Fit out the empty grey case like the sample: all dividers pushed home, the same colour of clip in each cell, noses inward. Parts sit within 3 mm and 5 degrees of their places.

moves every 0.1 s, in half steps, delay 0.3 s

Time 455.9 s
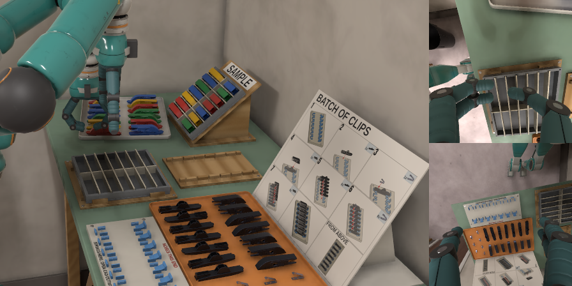C524 R460612535500600501480499598126t500425646i512574647m488574647e436585471 L431666640500600500599500515020t500520630i512482630m488482630e401591707

hold
L505500512500510500500
L514502530500520500500
L523506554500536500500
L531508574500550500500
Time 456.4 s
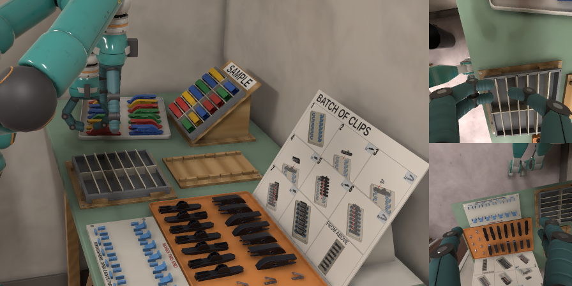C524 R460612535500600501480499598126t500425646i512574647m488574647e437585471 L431666640500600500599500514020t500520630i512482630m488482630e401591707

L537508586500558500500
L537508592500562500500
L537508592500562500500
L538508591501562498500
L538508591501564498500
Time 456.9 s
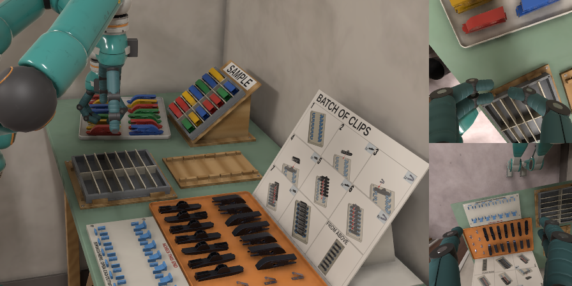C524 R460612535500600501480499598126t500425646i512574647m488574647e437585471 L438668658500600499596500473020t500520630i512482630m488482630e390594713

L538510591500564500500e486500504
L540510592500564500500
L540508592501564498500
L537508592501564498500
L537508589501562498500
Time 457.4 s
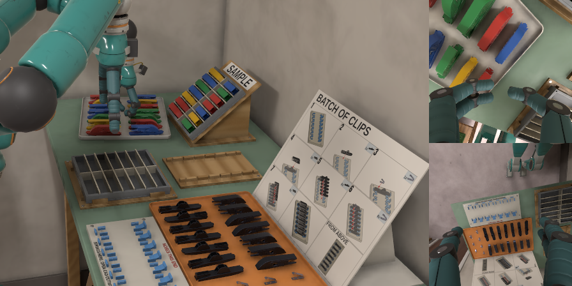C524 R460612535500600501480499598126t500425646i512574647m488574647e437585471 L449671684499600499565500424020t500520630i512482630m488482630e383596716

L535512579501556498500
L528514563501546498500
L517512541501530498500
L509510521502514501500
L503506505
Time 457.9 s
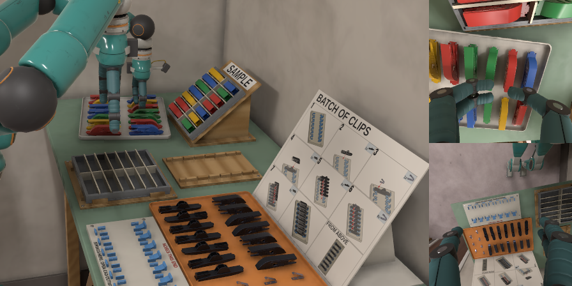C524 R460612535500600501480499598126t500425646i512574647m488574647e437585471 L459673707500600499516499401020t500520630i512482630m488482630e385599716

L500504500501502498500
hold
hold
L498504499500498500500
L496512499500496500500
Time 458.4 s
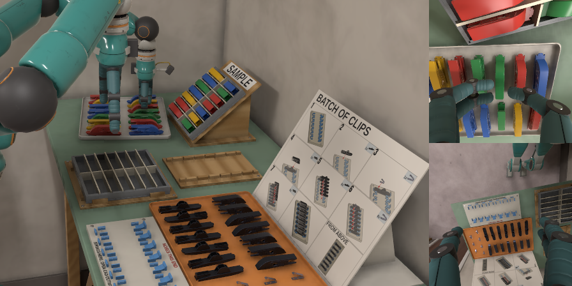C524 R460612535500600501480499598126t500425646i512574647m488574647e437585471 L460675711500600500505500400020t500520630i512482630m488482630e387601715

L494520498500496500500
L491524498500496500500
L494524498499496502500
L496520499499496502500
L498516499500498500500
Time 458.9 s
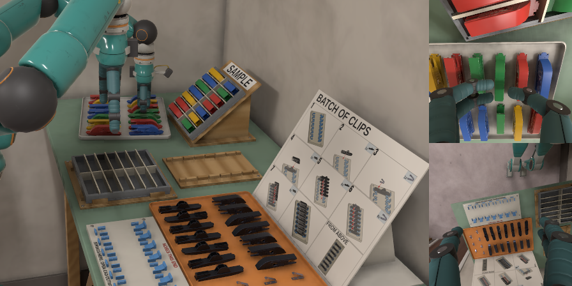C524 R460612535500600501480499598126t500425646i512574647m488574647e437585471 L459678711500600500507500400020t500520630i512482630m488482630e387601716

L500510500
hold
L500502500
hold
hold
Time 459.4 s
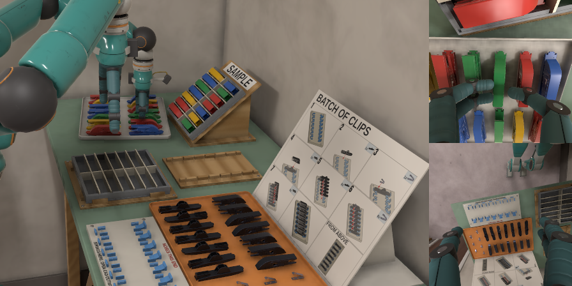C524 R460612535500600501480499598126t500425646i512574647m488574647e437585471 L458683711499600500510500400020t500520630i512482630m488482630e387603716

Lt500495500i500504500m500504500
Lt500494500m500505500
Li500505500
Lt500501500i500502500m500500501
L500500500t500498498i500502499m500502499
L500492500
L500480500t500497498i500502499m500503499
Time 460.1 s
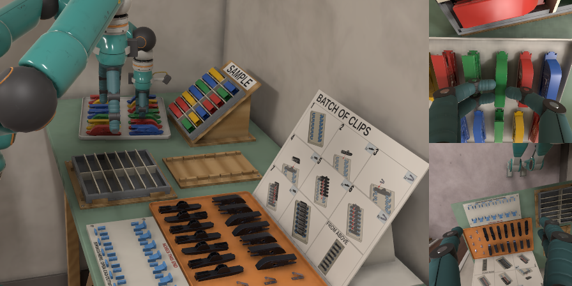C524 R460612535500600501480499598126t500425646i512574647m488574647e437585471 L458683711500600500510500400013t500516630i512485631m488485631e387603716

L500462497500498500500t500496498i500503499m500503499
L498452487500494500500
L494456461500484500500t500495498i500504498m500504498e488478498
L490470434500472500500t500495497i500505498m500505498e494482498
L484484410500458500500t500494497e504486495
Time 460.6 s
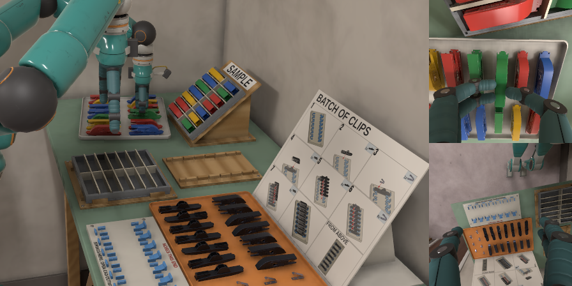C524 R460612535500600501480499598126t500425646i512574647m488574647e437585471 L458677710500600500511500401013t500516629i512485631m488485631e386602716

L480496394500450500500
L481500387500448500500t500493496i500506497m500506497
L481498387499448502500
L479498385499448502500t500492496i500507497m500507497
L481500387500448500500
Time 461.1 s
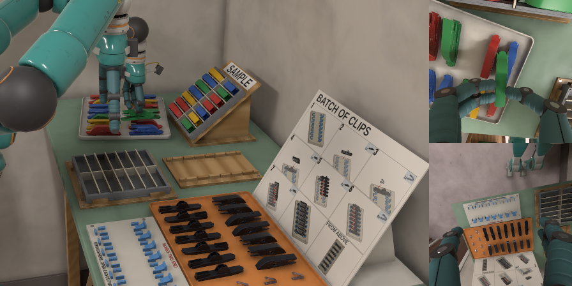C524 R460612535500600501480499598126t500425646i512574647m488574647e437585471 L454671688500600500544500410013t500516630i512486631m488486631e386597715

L481498387498446499500t500491495i500508496m500508496e552488473
L481498387497446500500t500490494i500508496m500508496
L479498385499448502500
L479500385499448502500t500488493i500509495m500509496
L480500388500446500500
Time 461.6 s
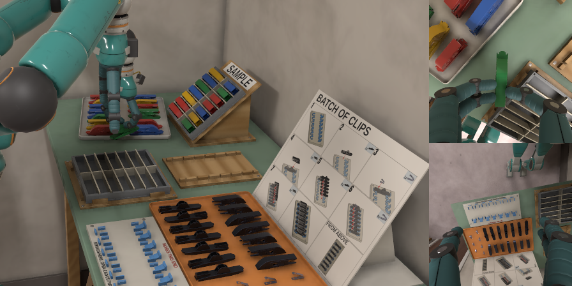C524 R460612535500600501480499598126t500425646i512574647m488574647e437585471 L449671657501600500581500441013t500516630i512486631m488486631e397596710

L481498387500446500500e575488433
L481498387498446499500t500487492i500510495m500510495e574486419
L481500387497448500500e570488412
L480500388497448500500t500486491i500511494m500511494e562486408
L482502395499450502500
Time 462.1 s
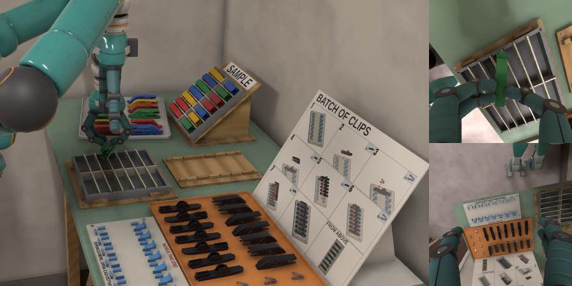C524 R460612535500600501480499598126t500425646i512574647m488574647e437585471 L444670625500600500599500486012t500516630i512486631m488486631e417594696

L485508413500460500500t500485490i500512493m500512494
L491514440500472500500
L495516469497484500500
L498514490t500484489i500513493m500513493
L498508499
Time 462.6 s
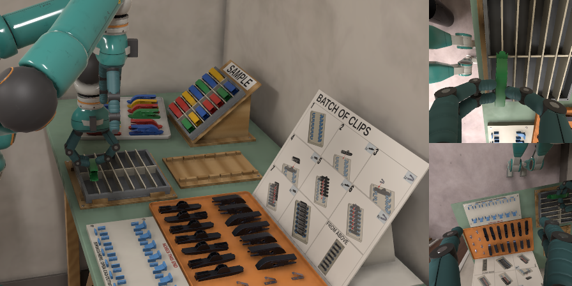C524 R460612535500600501480499598126t500425646i512574647m488574647e437585471 L439672598500600501596499529012t500516630i512486631m488486631e433591671

L500504500500500500500t500483488i500514492m500514493
hold
Lt500482487m500514492
hold
L500502500t500481486i500515491m500515492
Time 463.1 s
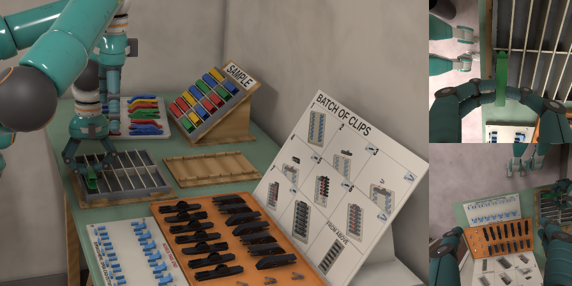C524 R460612535500600501480499598126t500425646i512574647m488574647e437585471 L439674596500600500594500533012t500516631i512486631m488486631e435593667

L498504499500502500500
L498510499
L498516499501502498500
L500520500
L500520500
L500518500
L500512500
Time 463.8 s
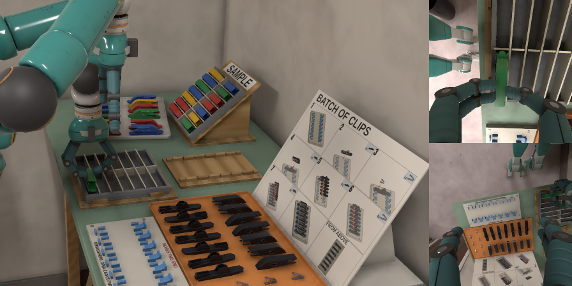C524 R460612535500600501480499598126t500425646i512574647m488574647e437585471 L439677595501600500595499532012t500516631i512486631m488486631e436594666

L500506500
hold
hold
hold
Lt500490493i500508496m500508496
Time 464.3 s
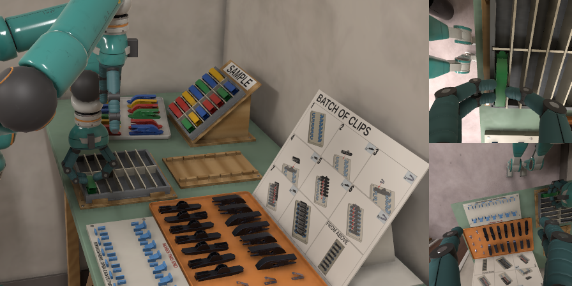C524 R460612535500600501480499598126t500425646i512574647m488574647e437585471 L439681596501600500595499532012t500516631i512486631m488486631e437596666

Lt500500499i500501500m500501500
Lt500502500i500498500m500499500
Lt500503500i500497500m500497500
Lt500504500i500495500m500495500
Li500497500m500496500
hold
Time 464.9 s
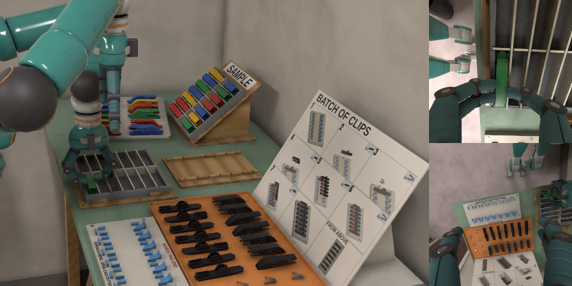C524 R460612535500600501480499598126t500425646i512574647m488574647e437585471 L438681596501600500595499532014t500517630i512486631m488486631e437596666

hold
L500498500t500499500
L500492500
L499486510500506500500
L498482527500514500500
L494484553500526500500
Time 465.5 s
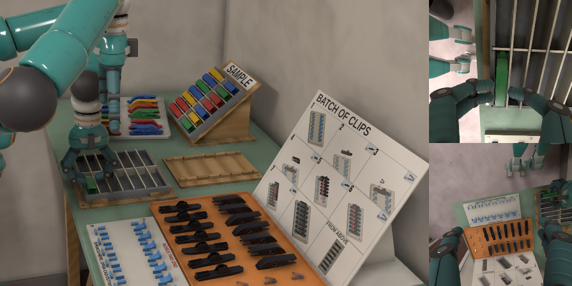C524 R460612535500600501480499598126t500425646i512574647m488574647e437585471 L438680596501600500595499532021t500520630i512482631m488482631e437596666

L491490582500540500500e458492580
L491496603500552500500e441492597
L489498612502556501500
L488500613502556501500
L489498614502558501500
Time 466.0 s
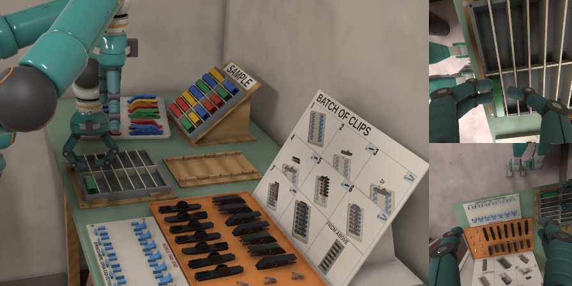C524 R460612535500600501480499598126t500425646i512574647m488574647e437585471 L437676609501600500600499508020t500519630i512482631m488481631e431594678

L491498613502558501500e402498582
L489498612500558500500
L489498612500558500500
L489498612502558501500
L491498613503558500500
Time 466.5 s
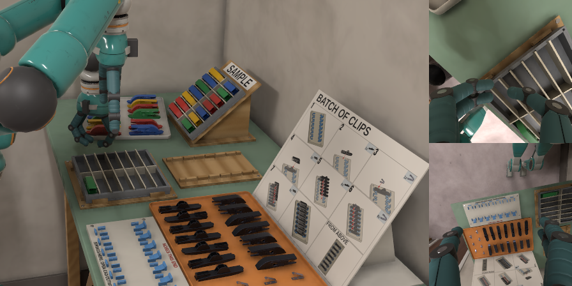C524 R460612535500600501480499598126t500425646i512574647m488574647e437585471 L434676641500600499590499456020t500519630i512482631m488481631e407594704

L491498613501558498500
L491498613500558500500
L491498613502558501500
L491500606502556501500
L492502593502548501500
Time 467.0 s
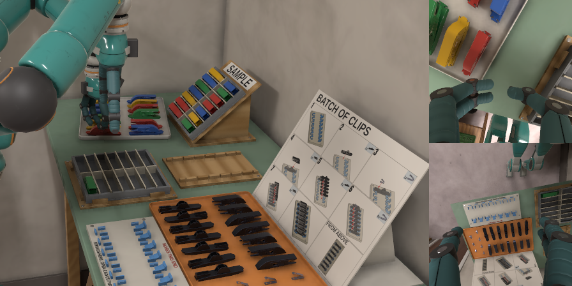C524 R460612535500600501480499598126t500425646i512574647m488574647e437585471 L431675671500600499555499416020t500519630i512482631m488481631e378596717

L493506567501536498500
L496510539501522498500
L500508516
L502504504502502501500
L500500500
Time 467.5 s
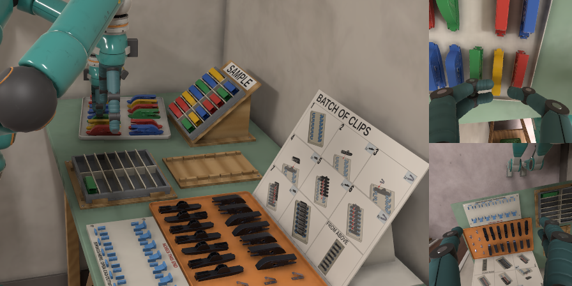C524 R460612535500600501480499598126t500425646i512574647m488574647e437585471 L429676695500600499516499401020t500519630i512482631m488481631e361596718

hold
hold
L501508498
L503516500
L503522500498498499500
L504524498
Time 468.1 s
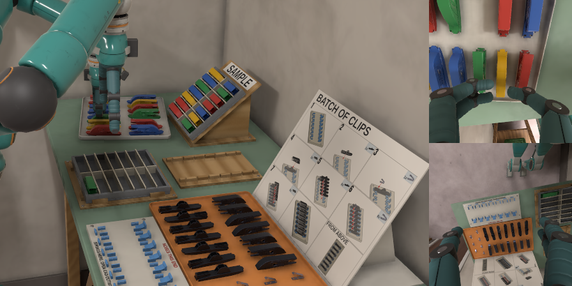C524 R460612535500600501480499598126t500425646i512574647m488574647e437585471 L429677697499600500513500401020t500519630i512482631m488481631e361597718

L501520498
L500512500
L500506500
hold
Lt500500499
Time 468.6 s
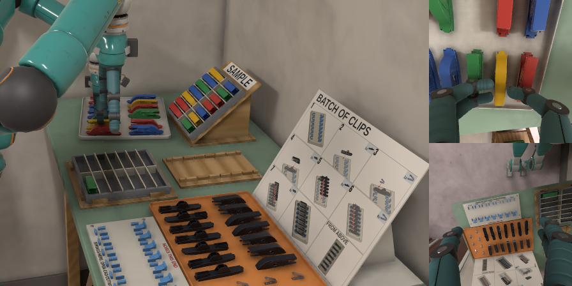C524 R460612535500600501480499598126t500425646i512574647m488574647e437585471 L430682696500600500514500401020t500519630i512482631m488481631e363597718

L500500500
Lt500496500i500505500m500505500
Lt500495500m500506500
Li500505500
Lt500501499i500501499m500501499
L500500500t500498498i500503498m500503498
L500492500t500497498i500503498m500504498
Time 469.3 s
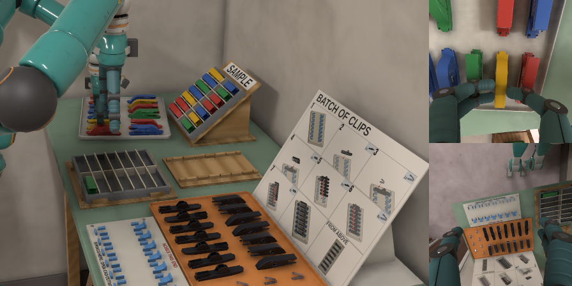C524 R460612535500600501480499598126t500425646i512574647m488574647e437585471 L430683696500600500514499401015t500516630i512485631m488484631e363597718

L500480500m500503499
L501464496500498500500t500496498
L502452488500494500500t500495498i500503499m500503499
L504458467500482500500m500504498
L511470441500470500500t500494497i500505498
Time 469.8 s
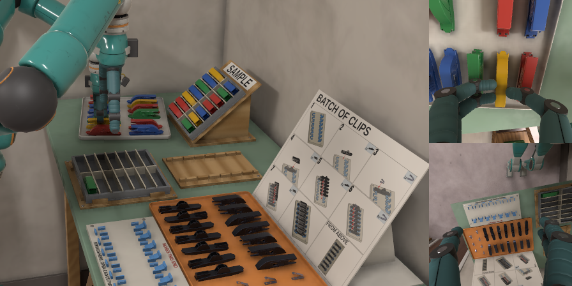C524 R460612535500600501480499598126t500425646i512574647m488574647e437585471 L430681696500600499514499401013t500516629i512486630m488486631e362597718

L514484415500458500500
L516494398500448500500t500493496m500506497e570490492
L517500391500442500500i500506497
L518498389500442500500
L515500390499442502500t500492495i500507497m500507497
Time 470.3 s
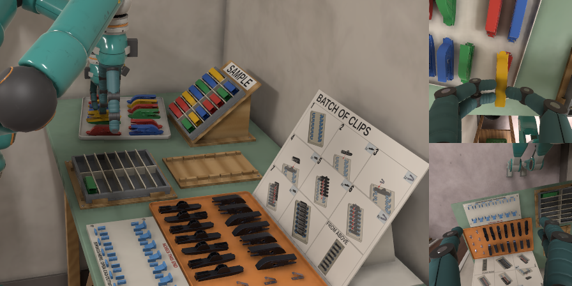C524 R460612535500600501480499598126t500425646i512574647m488574647e437585471 L432671684501600500535499406013t500516630i512486631m488486631e367596718

L515500390498442499500
L515500390498442499500t500490494i500508496m500508496e602486451
L517498388498440499500
L518498389500440500500
L518500389499442502500t500489493i500509496m500509496
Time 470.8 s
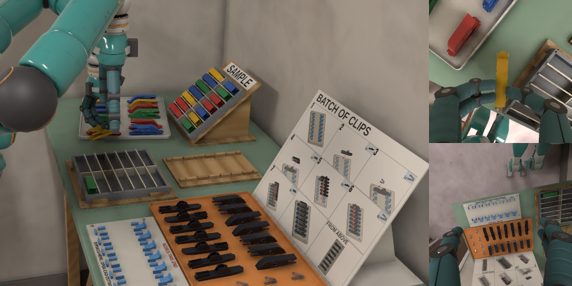C524 R460612535500600501480499598126t500425646i512574647m488574647e437585471 L436671654501600500578500437013t500516630i512486631m488486631e392594712

L517498391497442500500
L517498391498442499500t500488492i500510495m500510495e578488406
L517498391498444499500e567484402
L516502398498446499500
L512510418500456500500t500486491i500511494m500511494
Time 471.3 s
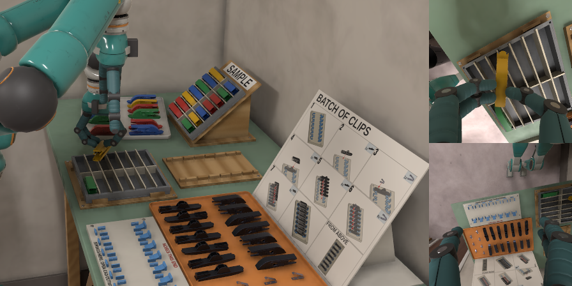C524 R460612535500600501480499598126t500425646i512574647m488574647e437585471 L441671623500600500599500487013t500516630i512486631m488486631e420591692

L508514444500470500500
L503516471498484499500
L501514490t500485490i500512494m500512494
L500508500
Lt500484489i500513493m500513493
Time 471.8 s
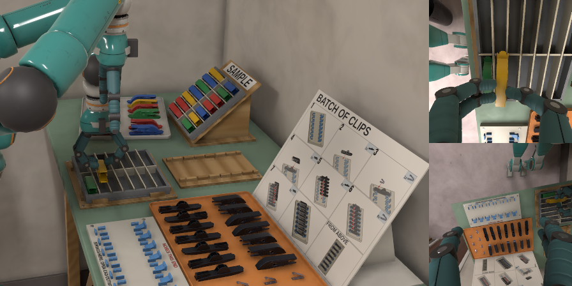C524 R460612535500600501480499598126t500425646i512574647m488574647e437585471 L445673599500600501595499530013t500516630i512486631m488486631e434590669

hold
hold
L501502498t500483488i500514492m500514492
L501506498499500502500
L501510498t500482487i500515492
L501514498
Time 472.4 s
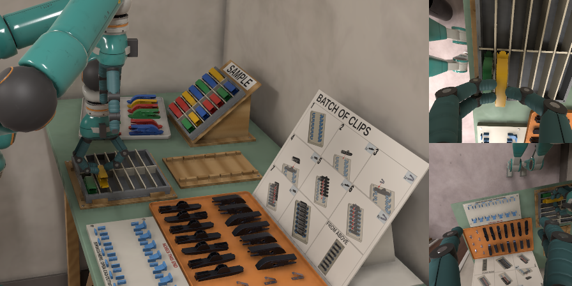C524 R460612535500600501480499598126t500425646i512574647m488574647e437585471 L445675598501600500595499532012t500516630i512486631m488486631e435591668

L500518497
L498518499
L500514500
L500510500
L500506500
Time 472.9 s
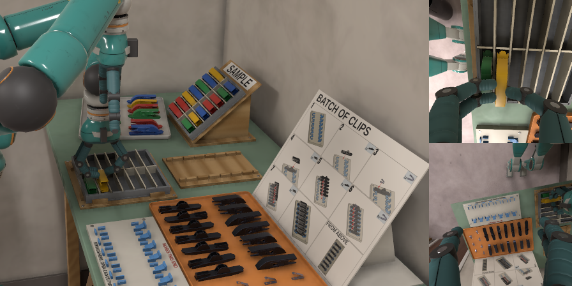C524 R460612535500600501480499598126t500425646i512574647m488574647e437585471 L445678597500600500595500532012t500516630i512486631m488486631e436593667

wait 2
Lt500485490i500512494m500511494
Lt500495497i500504498m500504498
Lt500501500i500499500m500499500
Lt500502500i500498500m500498500
Lt500504500i500496500m500496500
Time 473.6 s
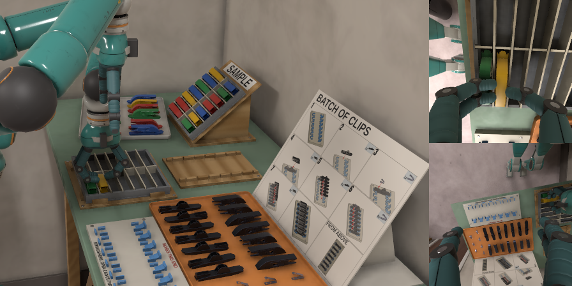C524 R460612535500600501480499598126t500425646i512574647m488574647e437585471 L445680597500600500595500532012t500516630i512486631m488486631e436595667

Lt500504500i500495500m500495500
Lt500502500i500497500m500497500
Lt500500499
Lm500500499
L500496500
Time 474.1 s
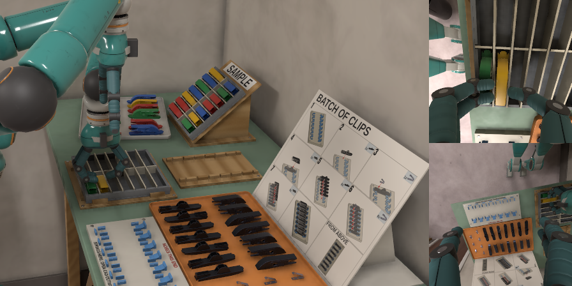C524 R460612535500600501480499598126t500425646i512574647m488574647e437585471 L445680597500600500595500532020t500520630i512483631m488483631e436595667

L500490503i500500499
L499484517500506500500
L494482537500514500500
L490488565500526500500
L486494588500538500500e454494582
L484498602500544500500e441496591
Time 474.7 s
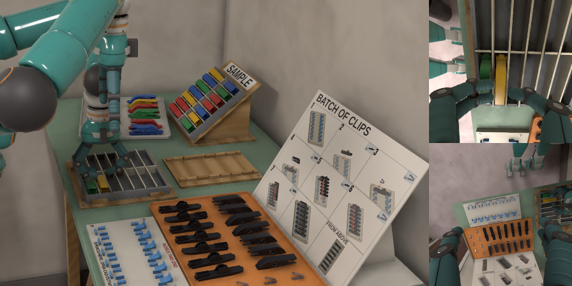C524 R460612535500600501480499598126t500425646i512574647m488574647e437585471 L445678600500600500596500529020t500519629i512482630m488482630e435594669

L484498605500544500500e431496591
L483500609502544501500
L485498608502546501500
L483500609502546501500
L483498609500546500500
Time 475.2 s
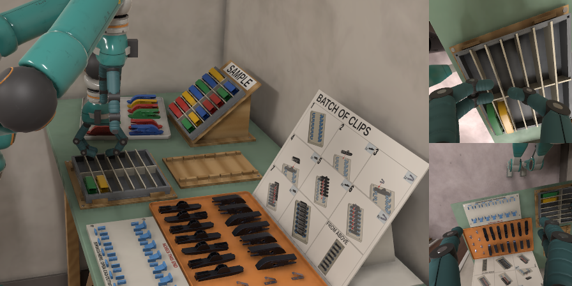C524 R460612535500600501480499598126t500425646i512574647m488574647e437585471 L441676625501600499600499493020t500519629i512482630m488482630e421592691

L485498608500546500500e400504556
L485498608502546501500e401500545
L485500608502546501500e405502535
L485500608502548501500
L485498608501546498500
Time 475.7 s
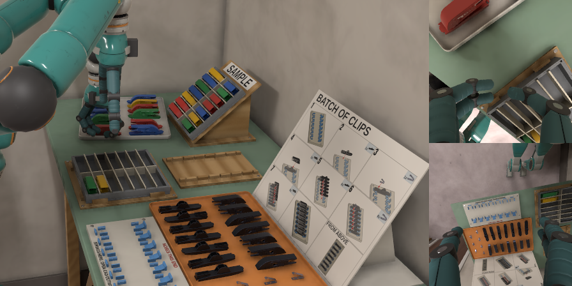C524 R460612535500600501480499598126t500425646i512574647m488574647e437585471 L436676655500600499588500452020t500519629i512482630m488482630e395594711

L483498609501546498500
L483498609502546501500
L486498609502546501500
L485498608500548500500
L484500605500546500500
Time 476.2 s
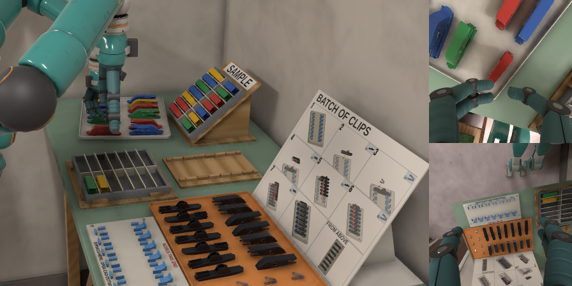C524 R460612535500600501480499598126t500425646i512574647m488574647e437585471 L431675685500600499560500420020t500519629i512482630m488482630e369596718

L486502593503540500500
L489506577503534500500
L494508550500524500500
L498508524500512500500
L498506509
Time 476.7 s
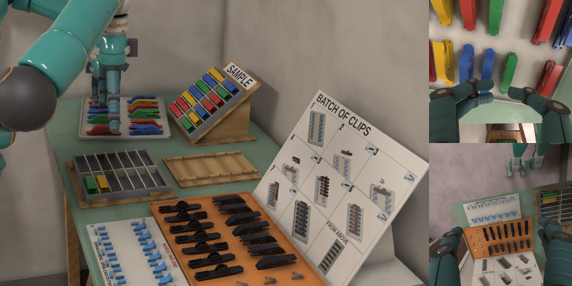C524 R460612535500600501480499598126t500425646i512574647m488574647e437585471 L427675713500600500524500403020t500519629i512482630m488482630e356596718

L499502502
hold
hold
L500508500
L500516500
L500522500
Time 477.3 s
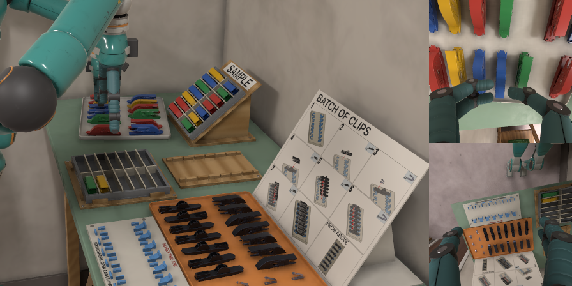C524 R460612535500600501480499598126t500425646i512574647m488574647e437585471 L427677718500600500516500401020t500519629i512482630m488482630e355596718

L503524500
L503520500
L500514500
hold
hold
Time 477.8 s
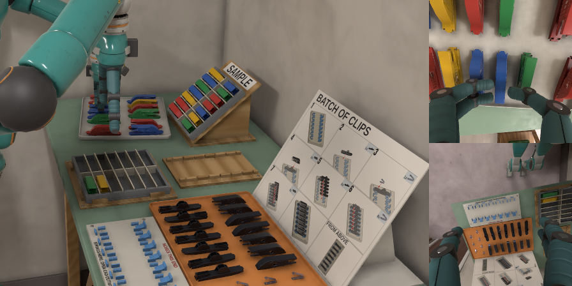C524 R460612535500600501480499598126t500425646i512574647m488574647e437585471 L427681718499600500516500401020t500519629i512482630m488482630e357597718

hold
hold
Lt500495500i500505500m500505500
hold
Lm500505500
Lt500501500i500500499m500501500
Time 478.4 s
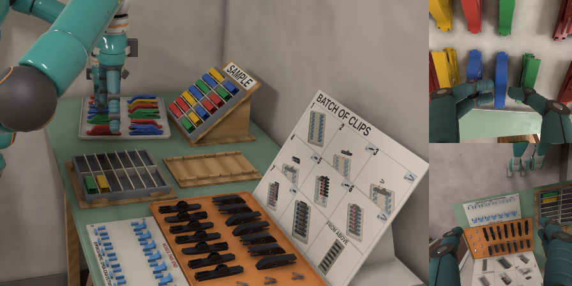C524 R460612535500600501480499598126t500425646i512574647m488574647e437585471 L427683718500600500516500401020t500519629i512482630m488482630e357597718

Lt500498498i500502499m500502499
Lt500497498m500502499
L500496500i500502500
L500488500i500503500m500503499
L501472498t500496498i500504498m500504498
L501456496500498500500t500495498
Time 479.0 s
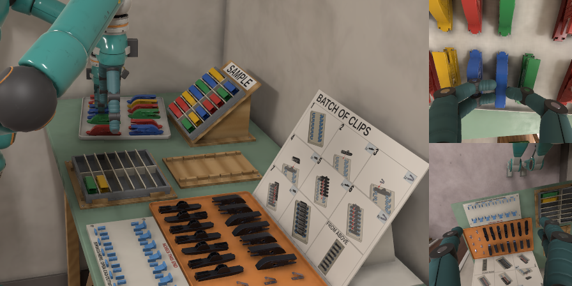C524 R460612535500600501480499598126t500425646i512574647m488574647e437585471 L427683718500600500516500401013t500516629i512486630m488486630e357597718

L504454480500492500500i500505498m500505498
L509464458500482500500t500494497i500505498
L513478432500470500500m500506498
L520490409500462500500t500492496i500506497
L523498396500456500500
